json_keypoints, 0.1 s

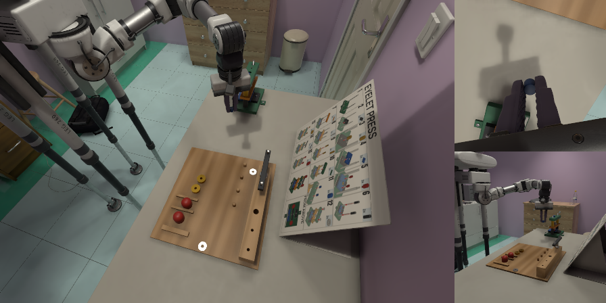R 707 20 161, 0 -1 -100, -88 -47 0, 13. Base. Camera 852 -489 639, -19 56 -81, 97 26 -5
{"arm": {"points": [706.7, 20.7, 280.6, 721.4, 27.3, 160.6, 692.5, 11.8, 160.7]}, "base": [0.0, 0.0, 0.000]}

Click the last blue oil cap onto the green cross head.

{"arm": {"points": [712.6, 85.1, 296.1, 721.0, 89.1, 176.1, 703.3, 79.8, 176.2]}}
